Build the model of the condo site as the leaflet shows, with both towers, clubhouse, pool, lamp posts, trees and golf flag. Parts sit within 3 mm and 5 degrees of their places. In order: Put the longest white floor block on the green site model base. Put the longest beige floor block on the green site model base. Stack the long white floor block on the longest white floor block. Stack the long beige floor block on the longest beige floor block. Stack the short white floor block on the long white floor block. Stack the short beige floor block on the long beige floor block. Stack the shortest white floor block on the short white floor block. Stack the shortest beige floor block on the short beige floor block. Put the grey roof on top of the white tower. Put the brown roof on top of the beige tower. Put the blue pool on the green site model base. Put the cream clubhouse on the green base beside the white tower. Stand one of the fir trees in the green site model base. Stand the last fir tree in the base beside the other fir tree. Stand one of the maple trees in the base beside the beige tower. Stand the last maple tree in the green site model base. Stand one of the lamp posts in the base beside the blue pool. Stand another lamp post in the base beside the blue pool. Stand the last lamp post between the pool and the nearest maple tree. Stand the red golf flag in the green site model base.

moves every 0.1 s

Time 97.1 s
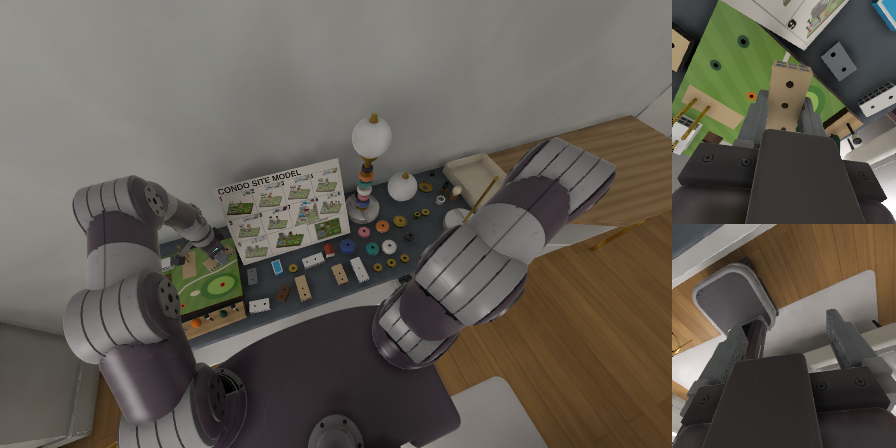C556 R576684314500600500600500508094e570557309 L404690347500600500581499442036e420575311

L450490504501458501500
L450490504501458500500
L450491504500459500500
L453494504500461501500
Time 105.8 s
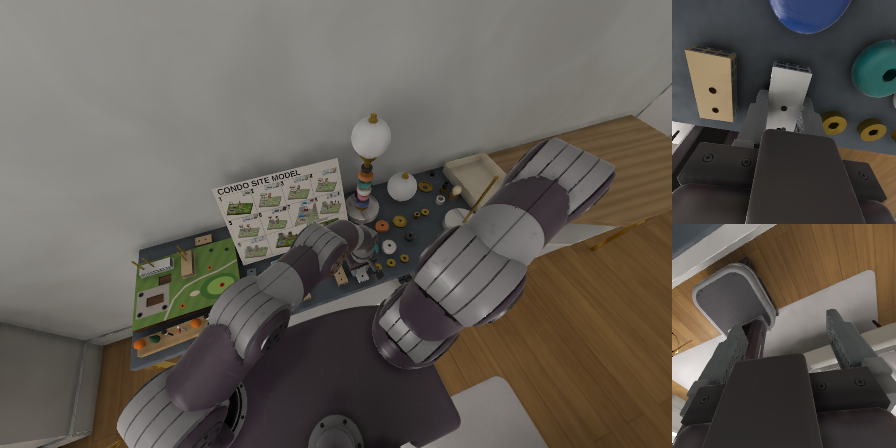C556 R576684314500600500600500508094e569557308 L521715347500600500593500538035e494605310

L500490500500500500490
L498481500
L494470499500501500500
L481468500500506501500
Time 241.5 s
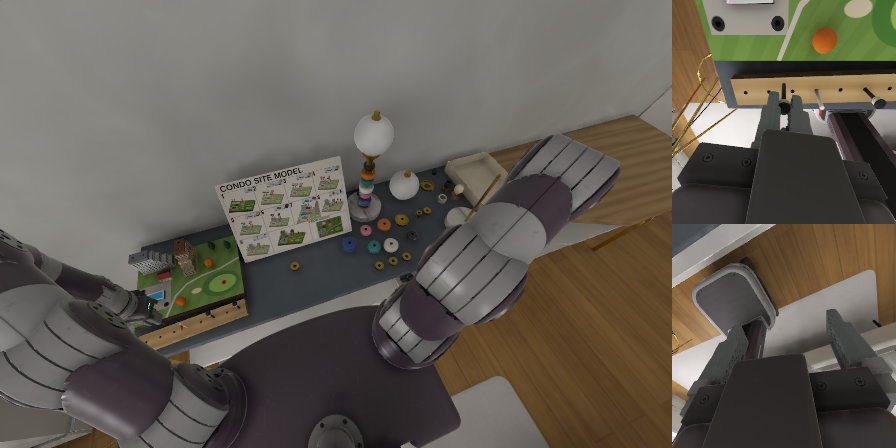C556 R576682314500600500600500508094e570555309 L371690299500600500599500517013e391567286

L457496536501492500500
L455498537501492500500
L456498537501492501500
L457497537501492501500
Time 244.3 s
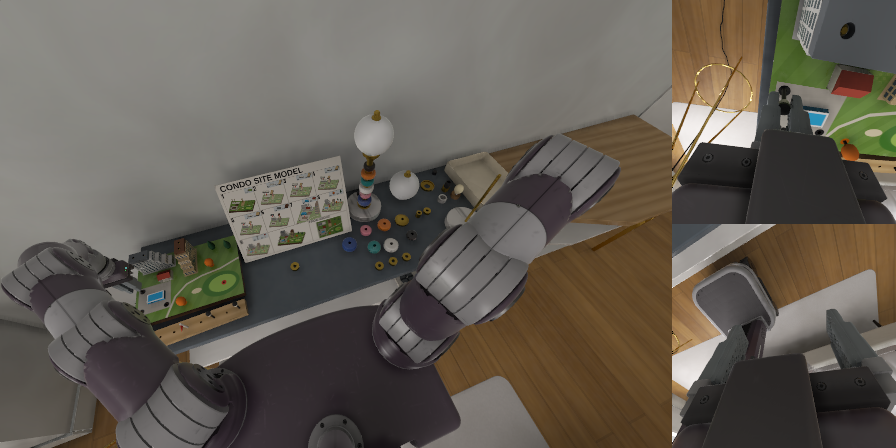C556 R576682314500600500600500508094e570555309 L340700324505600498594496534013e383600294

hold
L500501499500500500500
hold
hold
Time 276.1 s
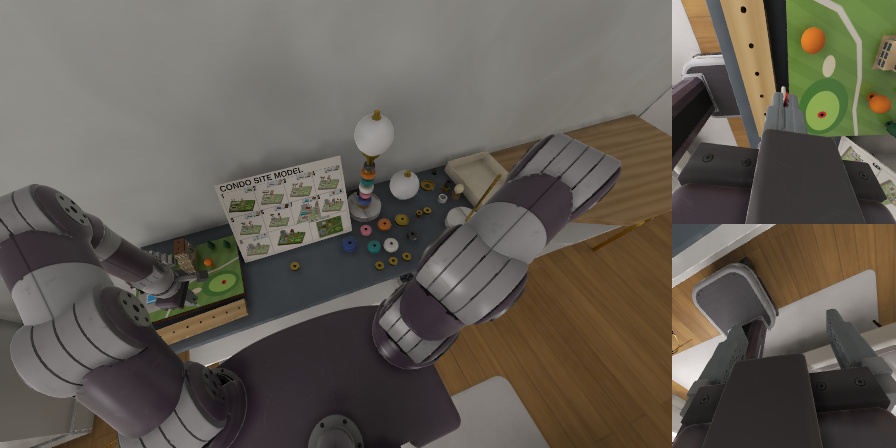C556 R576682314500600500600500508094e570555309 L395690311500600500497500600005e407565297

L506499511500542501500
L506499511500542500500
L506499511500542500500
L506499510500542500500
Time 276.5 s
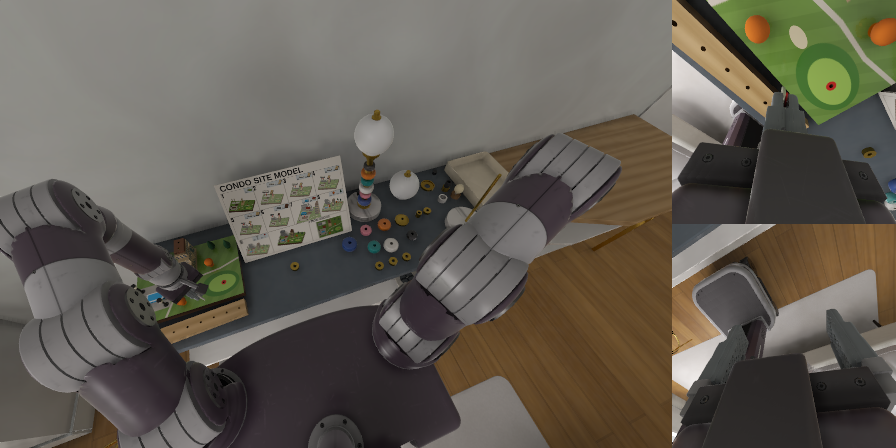C556 R576682314500600500600500508094e570555309 L398690316500600500557500582005e410565300

L506499510500542500500
L506499511500542500500
L507499510500542500500
L507499510500542500500
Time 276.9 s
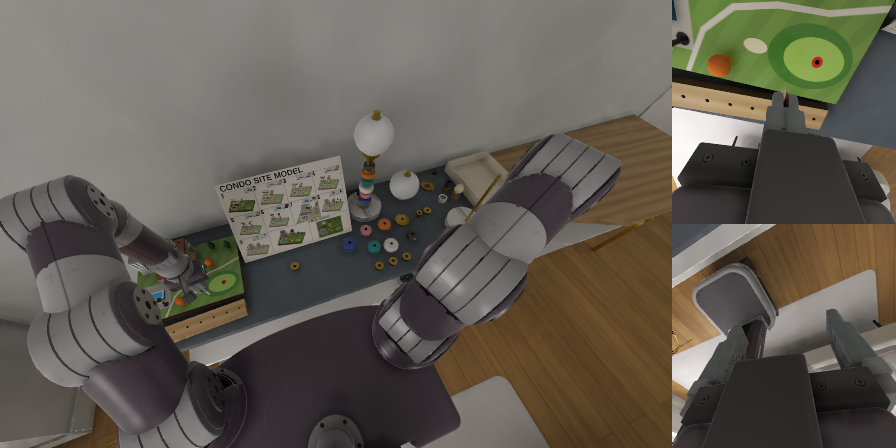C556 R576682314500600500600500508094e570555309 L401690321500600500595500532005e413566303

L506499511500542501500
L505499510500542501500
L506499510500542500500
L506499511500542500500
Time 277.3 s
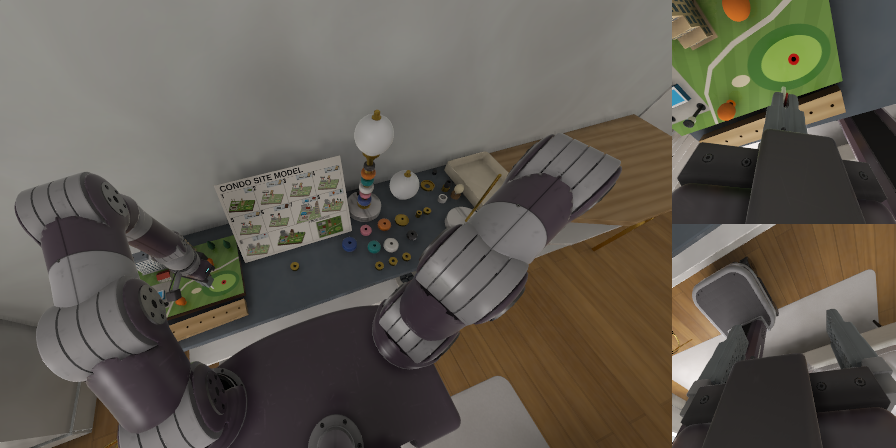C556 R576682314500600500600500508094e570555309 L403690325500600499597500477005e415567305

L506499511500542500500
L506498510500542500500
L506498510501542500500
L505499508501536500500
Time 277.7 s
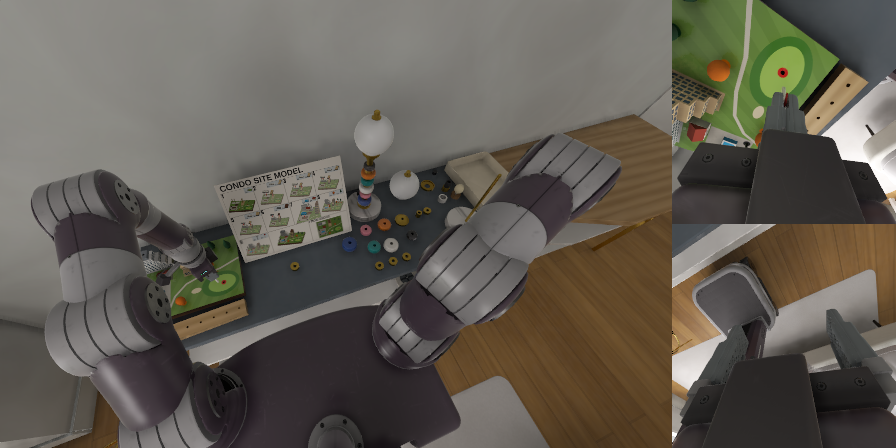C556 R576682314500600500600500508094e570555309 L406689331500600500558500419005e418568307

L503499506500526500500
L502499504500516500500
L501499501500507500500
hold
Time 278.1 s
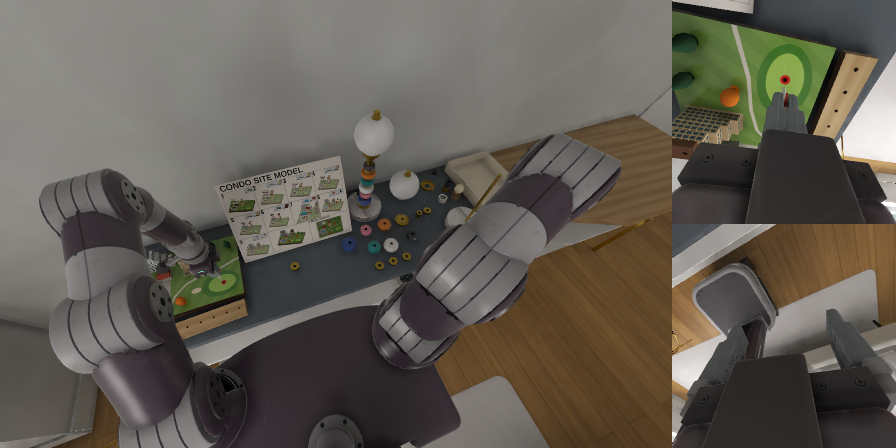C556 R576682314500600500600500508094e570555309 L407689333500600500534499406005e419568308

hold
L500508498501501499500
L500516497502501498500
L499515497
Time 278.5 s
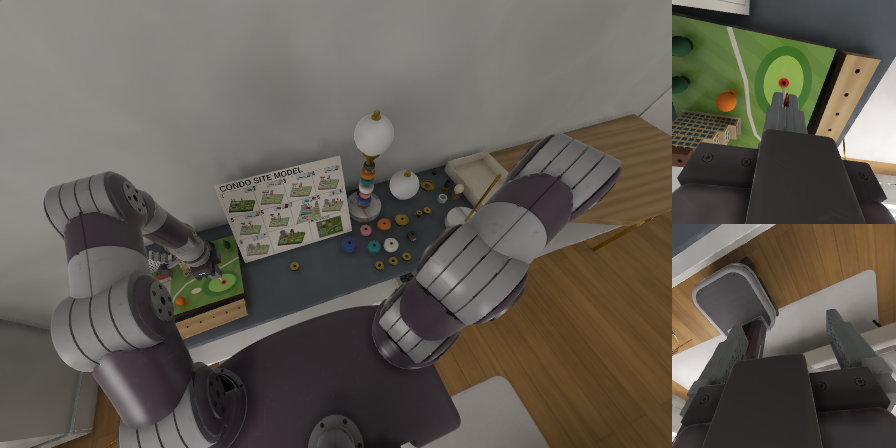C556 R576682314500600500600500508094e570555309 L407693333502600501533500406005e418571309

L499509499
L500506499
L501504499
L500504499
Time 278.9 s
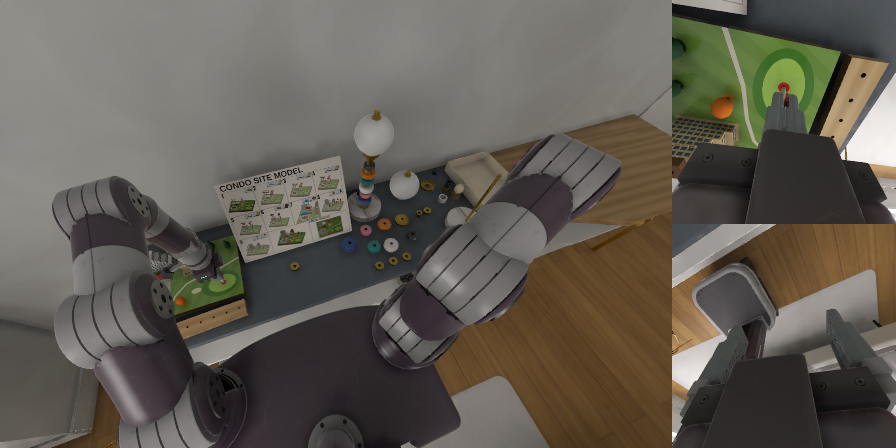C556 R576682314500600500600500508094e570555309 L407696333502600501533500406005e417574310

L500504499
hold
L500500499
hold
hold
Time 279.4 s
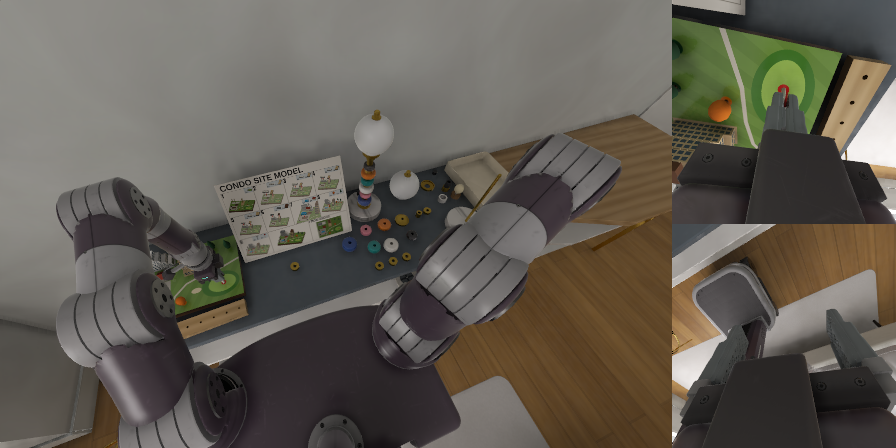C556 R576682314500600500600500508094e570555309 L407698333502600501533500406005e417575310

L499504499
L499509499
L500507499
L500502499500501500510
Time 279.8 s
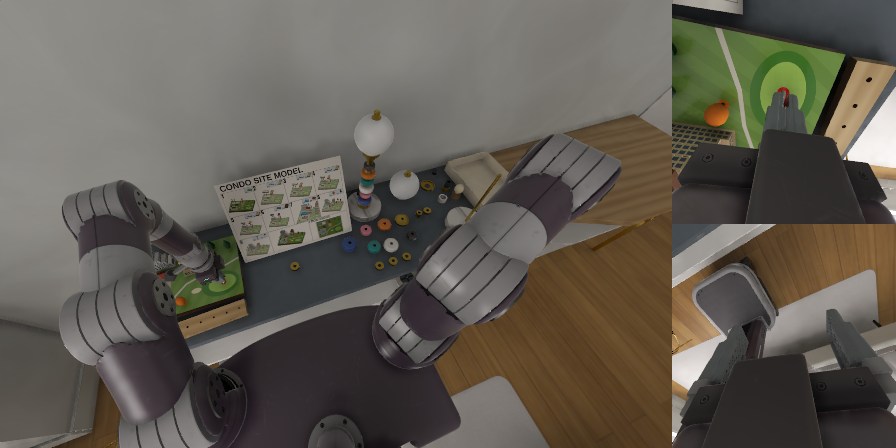C556 R576682314500600500600500508094e570555309 L407700333502600501533500406005e416577311

hold
hold
L500499499
hold
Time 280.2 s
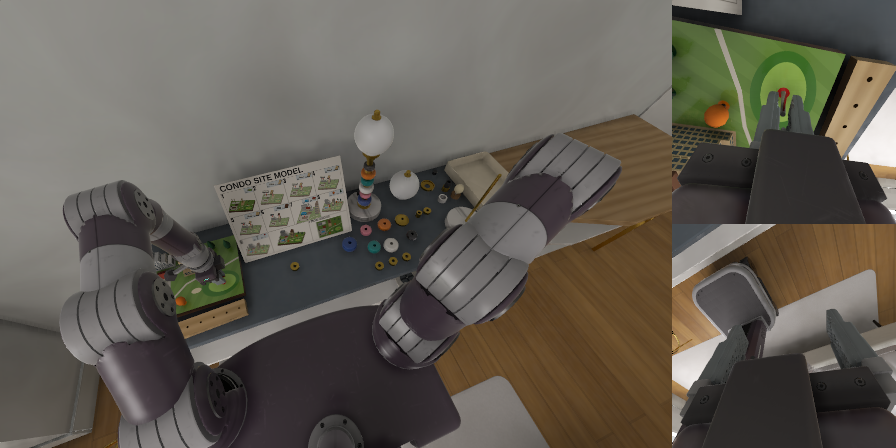C556 R576682314500600500600500508094e570555309 L407700333502600501533500405015e416577311

hold
hold
hold
hold
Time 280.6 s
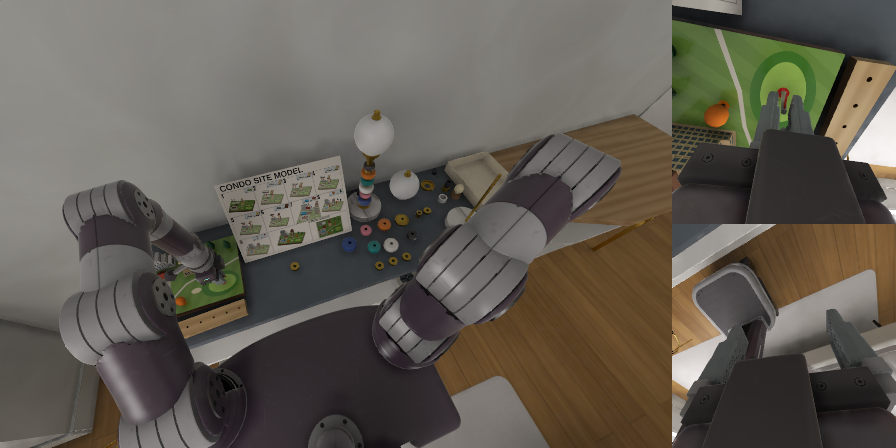C556 R576682314500600500600500508094e570555309 L407700333502600501533500405015e416577311

L500489499
L497479499500499500500
L482479496500495500500
L464484494500491500513
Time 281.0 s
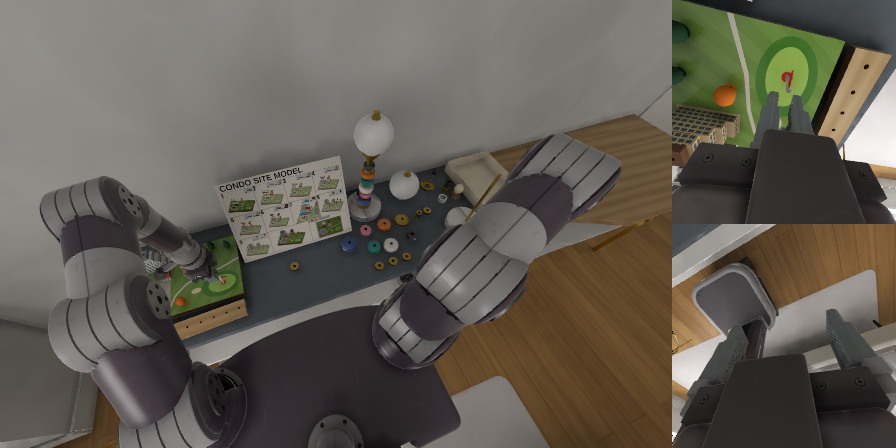C556 R576682314500600500600500508094e570555309 L401693332502600501537500407015e415572308

L450491493500489500500
L442496491500487501500
L440498491499486501500
L440498491499486501500
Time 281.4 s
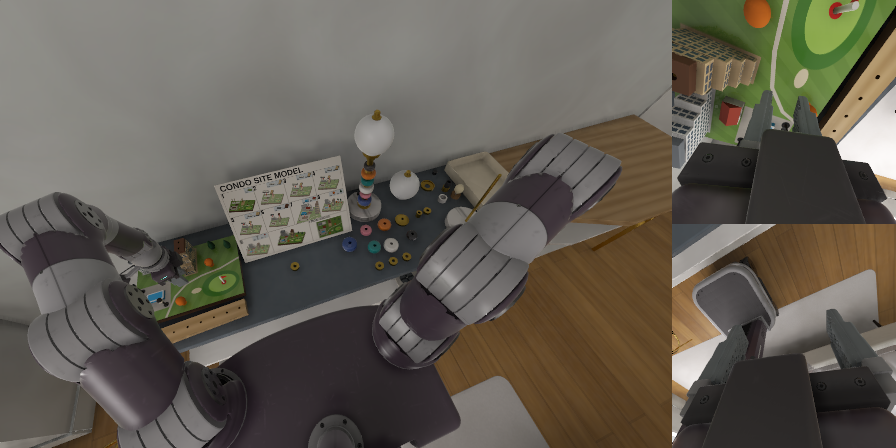C556 R576682314500600500600500508094e571555309 L377691329502600501555500416028e403574301

L440498490499486501500
L440498490500486501500
L440498491500486502500
L444498492499487502500
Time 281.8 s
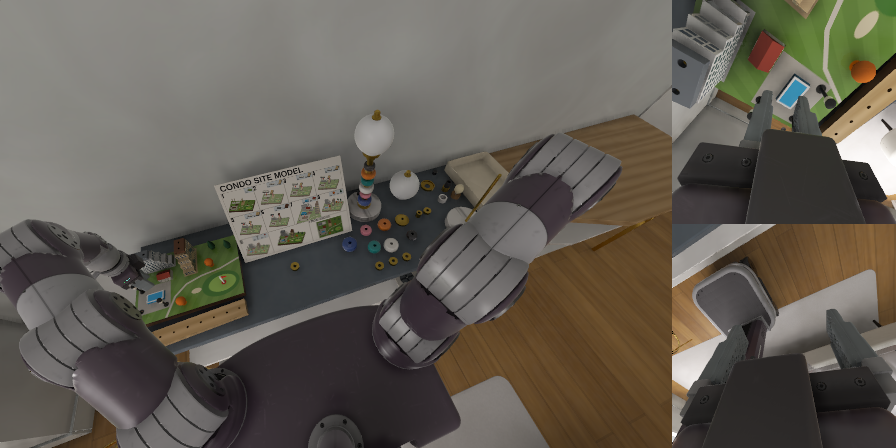C556 R576682314500600500600500508094e571555309 L352691325501600501571500429028e391582295

L456499493499490501500
L471499495500493501500
L486499497
L496499499
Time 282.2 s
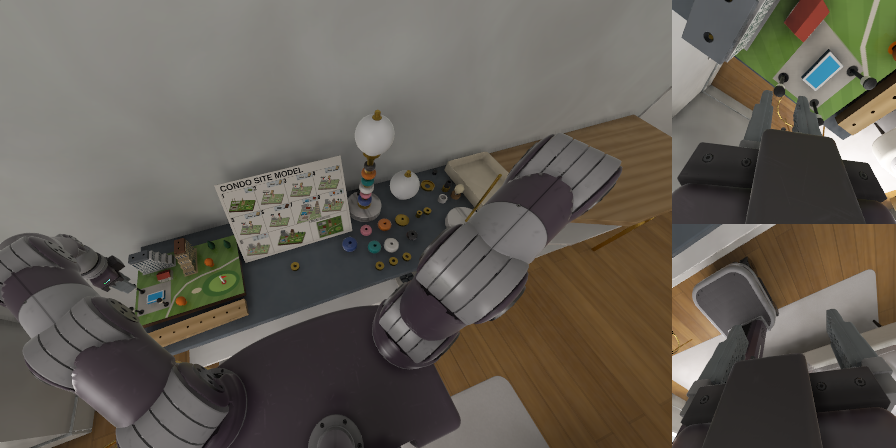C556 R577682314500600500600500508094e571555309 L341691323500600500576500436028e385589292

hold
hold
hold
hold
L501503500
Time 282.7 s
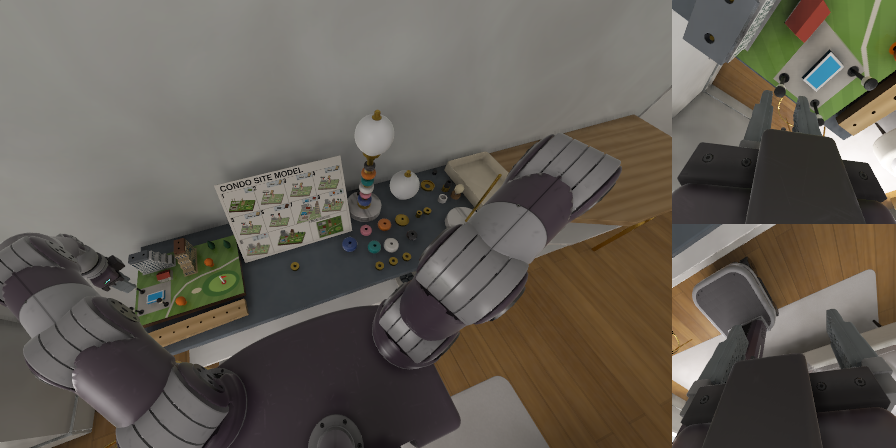C556 R577682314500600500600500508094e571555309 L341691323500600500576500435028e385589292

L502508501
L501512501
L501514500
L501513500
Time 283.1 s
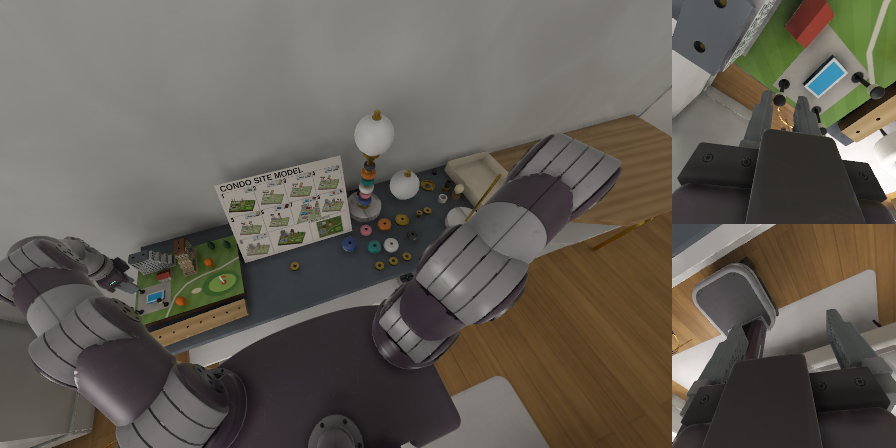C556 R577682314500600500600500508094e571555309 L341696324500600500576500435028e385593293

L501511499
L500506499
L500503499
L500501499
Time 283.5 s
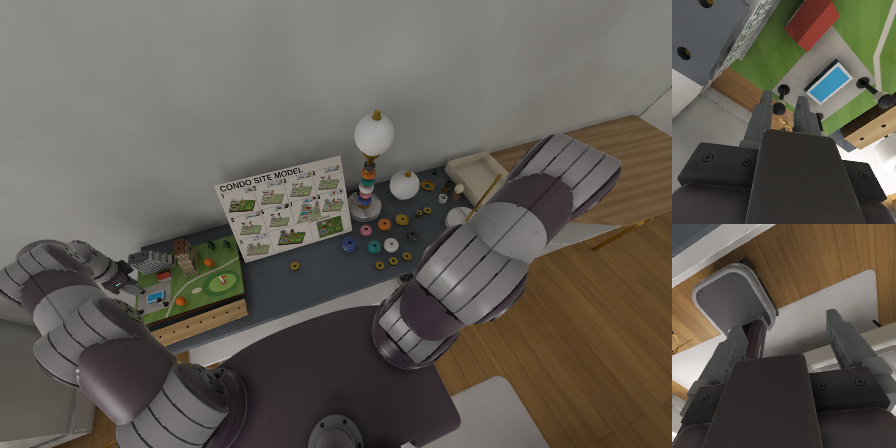C556 R577682314500600500600500508094e571555309 L341699324500600500576500435028e384596293

hold
hold
L502499498
L504499497
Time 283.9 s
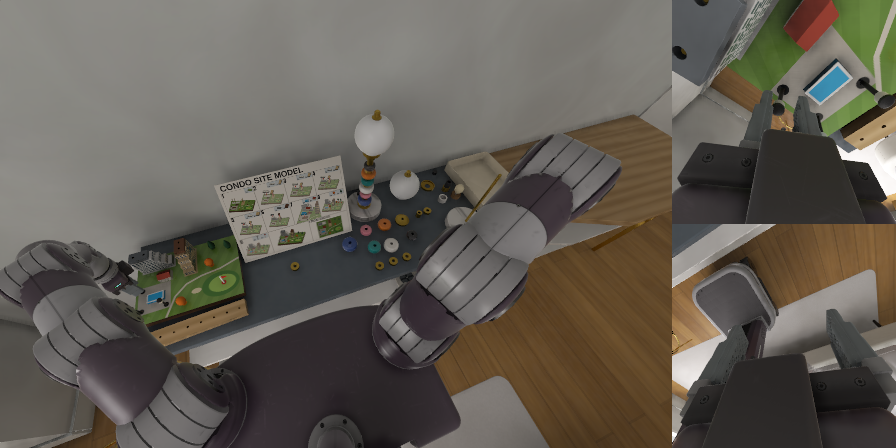C556 R577682314500600500600500508094e571555309 L342699323500600500576500435028e384596293

L504499497
L503499498
L502499498
hold
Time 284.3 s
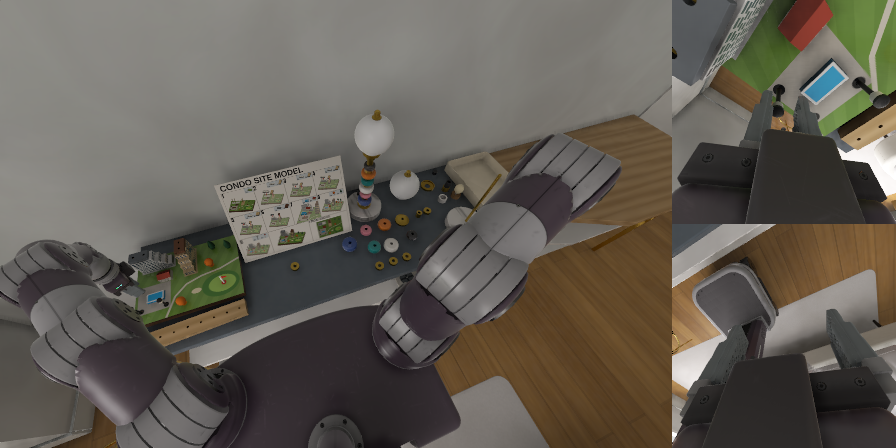C556 R577682314500600500600500508094e571555309 L343700323500600500576500435028e384595293

L501499498
hold
hold
hold
L499499501
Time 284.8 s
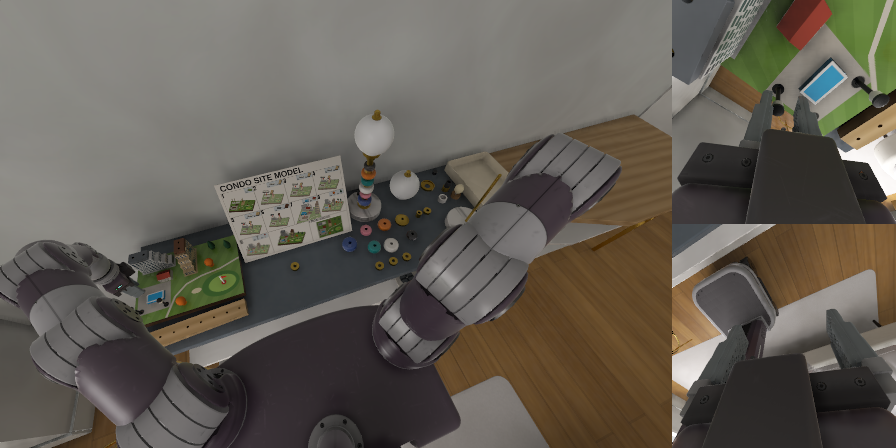C556 R577682314500600500600500508094e571555309 L343700323500600500576500435028e384595293

L497499503
hold
L499499500
hold
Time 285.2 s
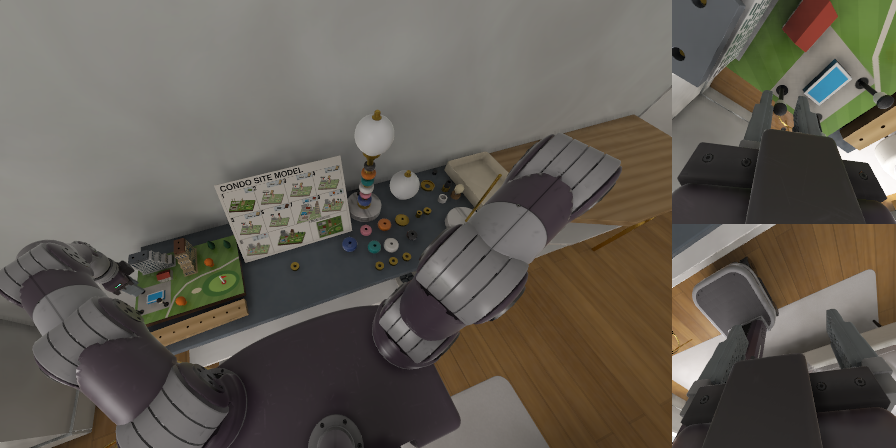C556 R577682314500600500600500508094e571555309 L342700324500600500576500435028e384596293

hold
hold
hold
hold
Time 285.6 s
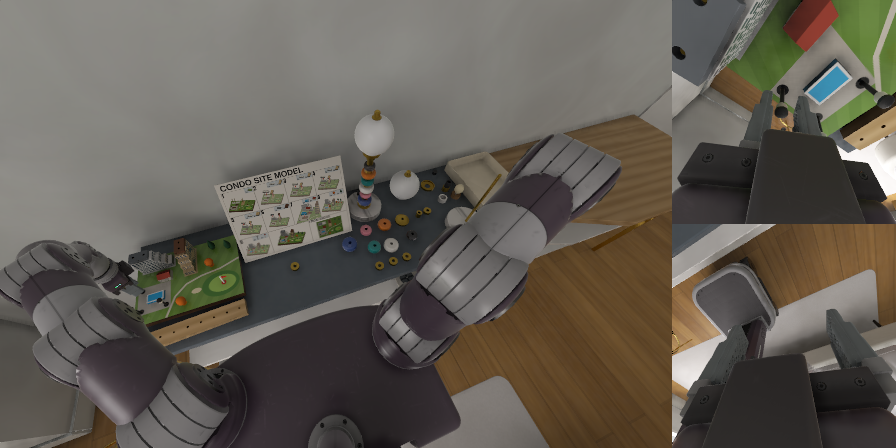C556 R577682314500600500600500508094e571555309 L341699324500600500576500435028e384596293

L501488499
L503476499500498500500
L516467498500487500500
L531463496500474500513
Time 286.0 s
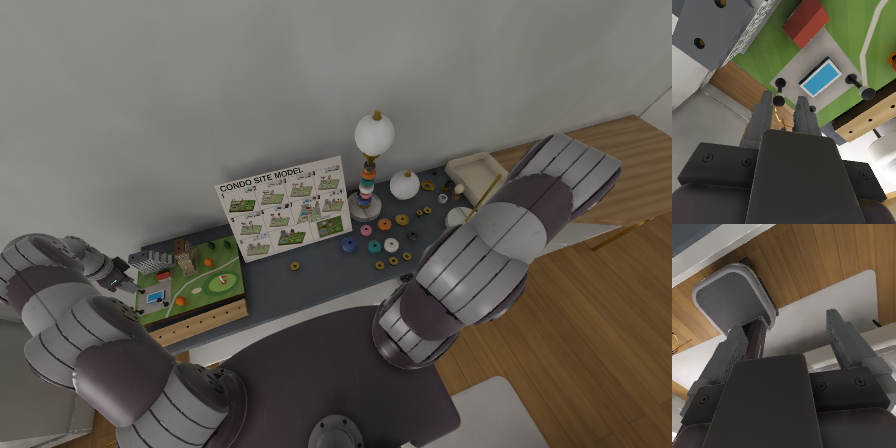C556 R577682314500600500600500508094e571555309 L344691323500600500581500442028e387587293

L542460494500464499500
L549460493500458499500
L551460493500456499500
L549461494500457498500
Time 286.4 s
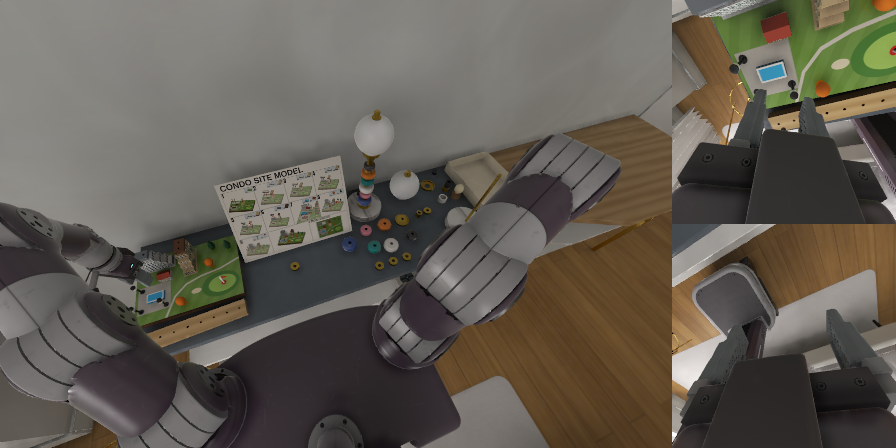C556 R576682314500600500600500508094e570555309 L363674321499600500600502497041e399564291

L540470494500466498500
L528480495500477499500
L514489497500487499500
L504496499
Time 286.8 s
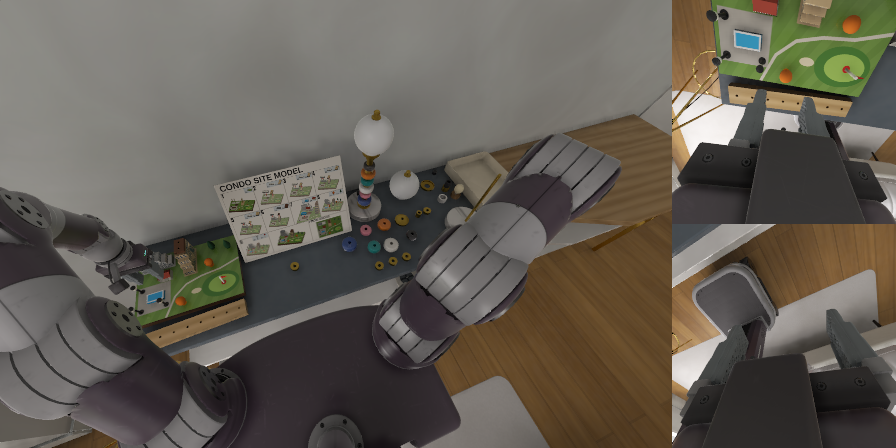C556 R576682314500600500600500508094e570555309 L376665320499600500594501534041e407554288

hold
hold
hold
hold
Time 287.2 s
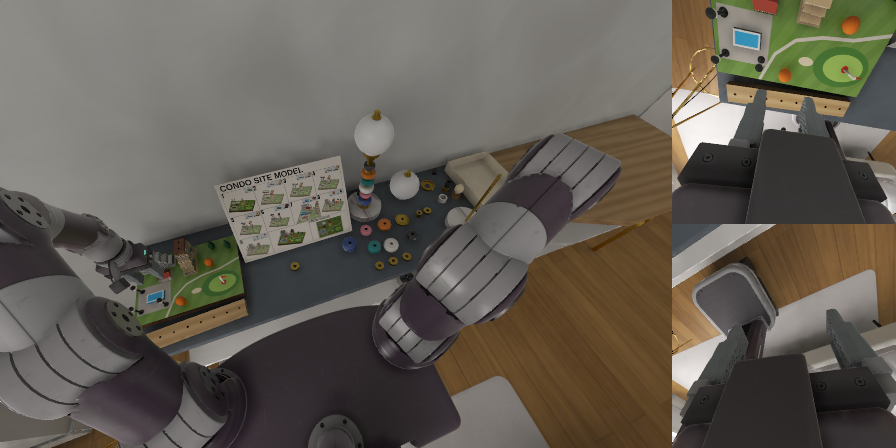C556 R576682314500600500600500508094e570555309 L376665320499600500594500534041e408554288

hold
hold
hold
hold
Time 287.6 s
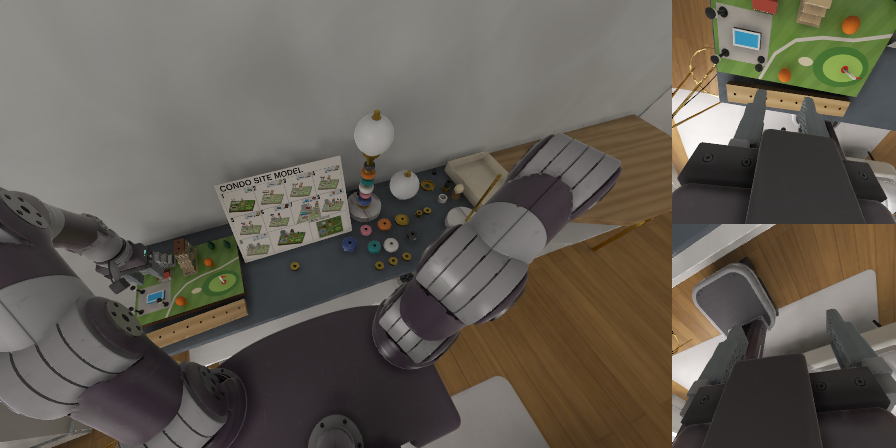C556 R576682314500600500600500508094e570555309 L376665320500600500594500534041e408554288

hold
hold
hold
hold
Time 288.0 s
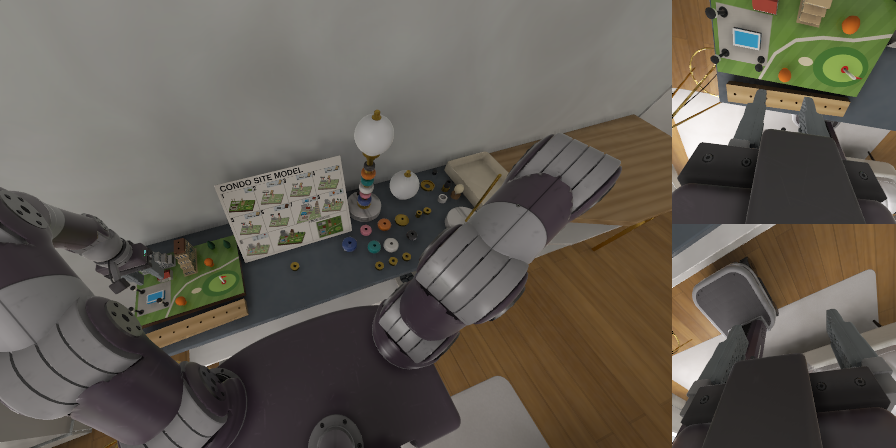C556 R576682314500600500600500508094e570555309 L376665320500600500594500534041e408554288

done
